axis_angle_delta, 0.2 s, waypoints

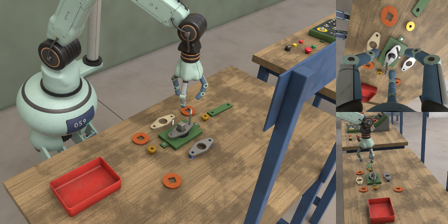R 464 134 136, 0 1 -100, 99 -14 0, 66, tips 0 -41 147, 35 20 146, -35 20 146. Base. Camera 971 -649 791, -47 63 -61, 78 62 5

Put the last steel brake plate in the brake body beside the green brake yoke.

position: 1.6 -3.5 -0.8; rotation: -0.98 -0.20 -0.01 0.3; gripper: 6.6; thumb: 0.0 0.0 0.0; index: 0.0 0.0 0.0; middle: -0.1 0.0 0.0
base: 0.0 0.0 0.0
